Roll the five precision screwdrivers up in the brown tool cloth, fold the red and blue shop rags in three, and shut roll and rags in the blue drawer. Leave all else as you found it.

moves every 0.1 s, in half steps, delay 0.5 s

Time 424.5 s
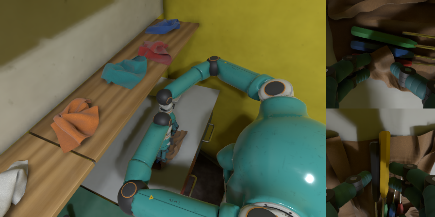C545 R489700405501600499592499461022t500479645i512518646m488517646e549635449 L486702372499600497537503593025t500521645i512480647m488479646e467640301

Lt500495500i500506500m500504500
Lt500495500i500506500m500505500
Lt500495500i500506499m500505500
Lt500495500i500507499m500505500
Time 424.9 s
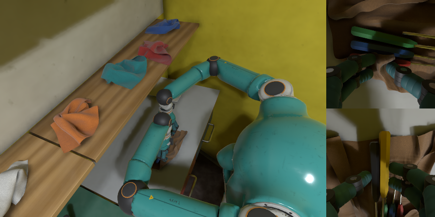C545 R489700405501600499592499461022t500479645i512518646m488517646e549635449 L486702372499600497537503593014t500515645i512486647m488483646e467640301

Lt500495500i500507499m500505500
Lt500494500m500505500
Lt500496499i500506499m500505500
Lt500499499i500503499m500506500
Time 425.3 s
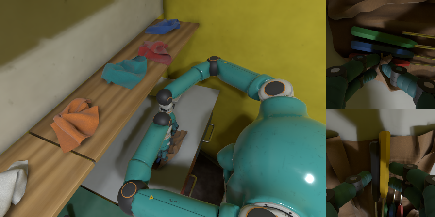C545 R489700405501600499592499461022t500479645i512518646m488517646e549635449 L486702372499600497537503593003t500510646i512492648m488488646e467640301

Lm500506499
Lt500494498i500506498m500503499
Lt500490496i500508496m500504497
Lt500489496i500509496m500505497
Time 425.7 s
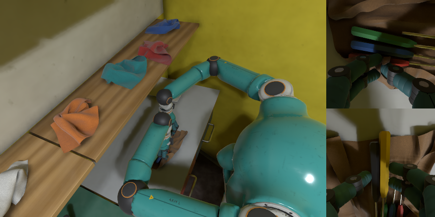C545 R489700405501600499592499461022t500479645i512518646m488517646e549635449 L486702372499600497537503593000t500507647i512494648m488493647e467640301

hold
hold
hold
L502504500
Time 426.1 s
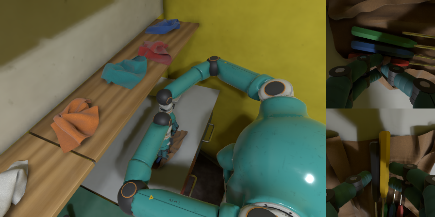C545 R489700405501600499592499461022t500479645i512518646m488517646e549635449 L486702372499600497537503593000t500508647i512495648m488495648e467640301

hold
hold
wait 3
L502504502
hold
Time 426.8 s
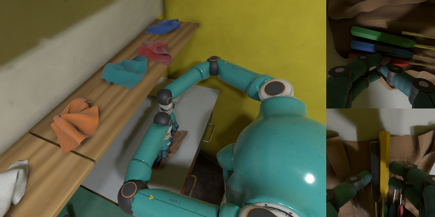C545 R489700405501600499592499461022t500479645i512518646m488517646e549635449 L486702372499600497537503593000t500507647i512494648m488494647e467640301

hold
hold
hold
hold
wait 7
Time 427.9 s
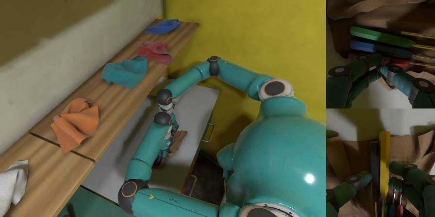C545 R489700405501600499592499461022t500479645i512518646m488517646e549635449 L486702372499600497537503593000t500507647i512494648m488494647e467640302

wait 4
R501500496 L501498496
R500500490 L502492490
R500500486498502500500 L500486486502500498500
R501498482 L501480482504500499500
R501498480498502502500e494496497 L501482480504500499500
R501498480498502502500e494496497 L503484480504500499500
R501502482498504502500e494500497 L502490476505500497500
R499502480496502501500 L502494472505500497500e490494464
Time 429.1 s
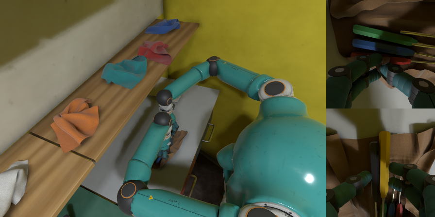C545 R489700404501600499592499461022t500479645i512518646m488517646e549635449 L486701371499600497537503593000t500507647i512494648m488494647e467640301

R497502479 L503498470505500497500
R497502481498502500500 L502498472507500497500
R499506482498502500500 L502502472507500495500
R499504482498502502500 L502500472507500497500
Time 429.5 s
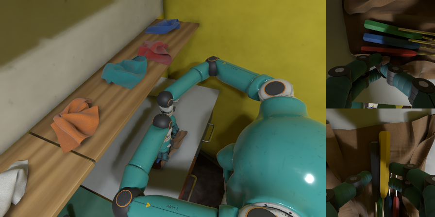C545 R489699400500600497591499459022t500479645i512518646m488517646e547634448 L487697367500600501537499593000t500507647i512494648m488494647e465638296

R498502486498502502500 L501500478505500497500
R498500489 L502500486
L501500492
R500500498 L500500498500500500500
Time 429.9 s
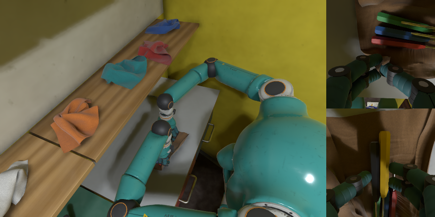C545 R489700395500600495591498458022t500479645i512518646m488517646e546635447 L487697361502600506537494593000t500507647i512494648m488494647e463638288

L500500500
hold
hold
hold
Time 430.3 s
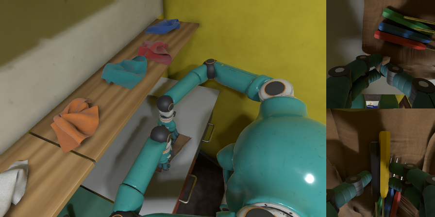C545 R488700393499600494590499457022t500479645i512518646m488517646e545636446 L488697357504600508537491592000t500507647i512494648m488494647e462639281

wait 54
R500500498500502500500
R503500494500504500500
R506502491500506500500
R506502487500506500500
R506500487500506500500
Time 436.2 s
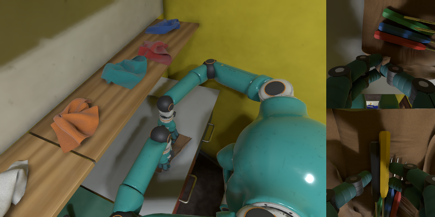C545 R489700392499600494590499457022t500479645i512518646m488517646e545636446 L488697356504600508537491592000t500507647i512494648m488494647e462639281

R506500487500508500500
R506500489500508498500
R508502489500508498500
R506506491
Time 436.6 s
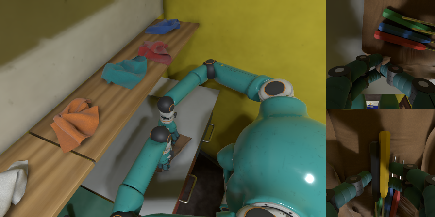C545 R489701391499600494589499454022t500479645i512518646m488517646e544637446 L488697356504600508537491592000t500507647i512494648m488494647e462639281

R503510492500504500500
R503510494
R501508496
R500504498
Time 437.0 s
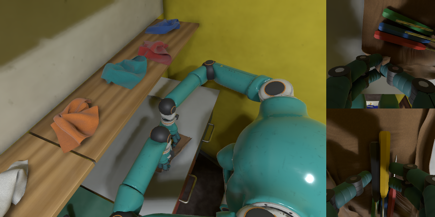C545 R491701388499600494586498449022t500479645i512518646m488517646e544637445 L488697356504600508537491592000t500507647i512494648m488494647e462639281

hold
hold
hold
Rt500503499i500498499m500497499
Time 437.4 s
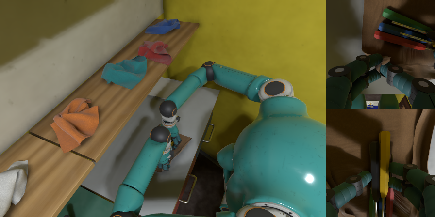C545 R491703387499600495585498447022t500479645i512518646m488517646e543638445 L488697356504600508537491592000t500507647i512494648m488494647e462639281

Rt500501500i500499500m500499500
Rt500499500i500501500m500501500
Rt500497500i500503500m500503500
Rt500496500i500504500m500504500
Rt500495500i500506500m500507500
Rt500496500i500506500m500508500
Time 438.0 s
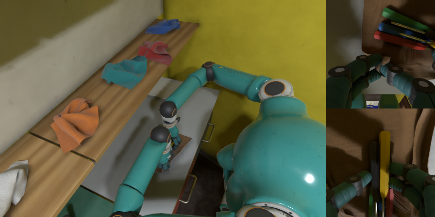C545 R491703387499600494585498447022t500479645i512519646m488517646e543639444 L488697356504600508537491592000t500507647i512494648m488494647e462639281

Rt500497500i500505500
hold
hold
hold
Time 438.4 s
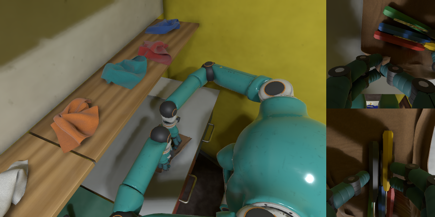C545 R491703387499600494585498447029t500475645i512522646m488520646e543639444 L488697356504600508537491592000t500507647i512494648m488494647e462639281

hold
hold
hold
R502492500t500496500i500504500m500503500
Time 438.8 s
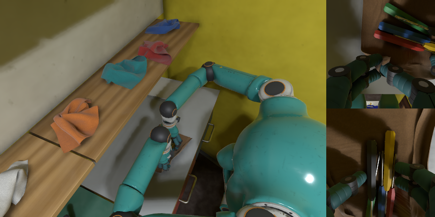C545 R491703387499600494585498447039t500472645i512527646m488527647e543639444 L488697356504600508537491592000t500507647i512494648m488494647e462639281

R502482500
R502472502502500498500m500503500
R506466503t500499500
R513470506502500498500
R525480508502500498500
R531488511502500498500
R535490512
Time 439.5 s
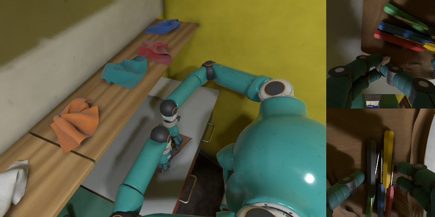C545 R492700387499600495585498447045t500468645i512530646m488530647e543638445 L488697356504600508537491592000t500507647i512494648m488494647e462639281

R535492512502500498500
R535492510503500496500
R537492510
R535492512
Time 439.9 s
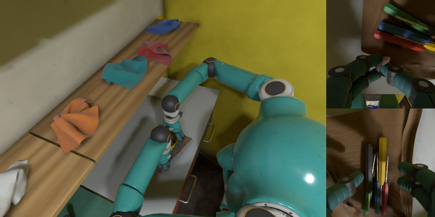C545 R495695388500600496585498447046t500468645i512531646m488531647e544634446 L488697356504600508537491592000t500507647i512494648m488494647e462639281

R527494510502500498500
R519496507
hold
hold
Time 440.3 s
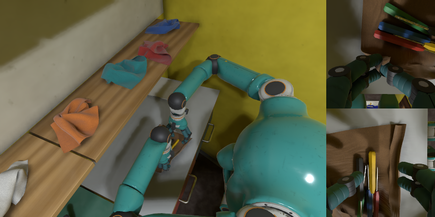C545 R503693391501600498585498447046t500468645i512531646m488531647e549632449 L488697356504600508537491592000t500507647i512494648m488494647e462639281

R500500500
hold
hold
R504506501
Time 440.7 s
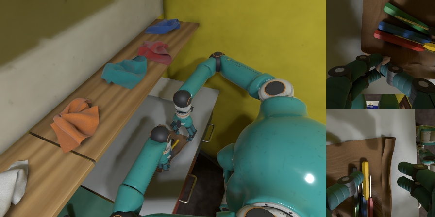C545 R508692393502600499585498447046t500468645i512531646m488531647e553631452 L488697356504600508537491592000t500507647i512494648m488494647e462639281

R508514503500502500500
R511522506500506500500
R515528506500508500500
R517530507500506500500
R515530506500506500500
R514532504
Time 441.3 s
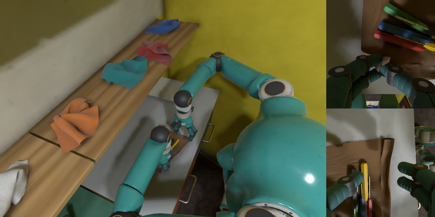C545 R509693393502600499585498447046t500468645i512531646m488531647e553631452 L488697356504600508537491592000t500507647i512494648m488494647e462639281

R510532504
R508526503502502500500
R504516501
R502508500
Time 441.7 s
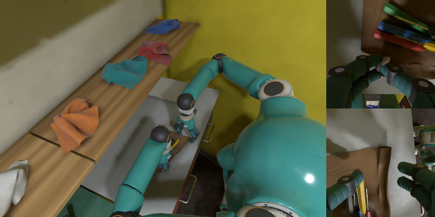C545 R512698394502600499582498443046t500468645i512531646m488531647e556634453 L488697356504600508537491592000t500507647i512494648m488494647e462639281

R500504500
hold
hold
Rt500504500i500497500m500496500
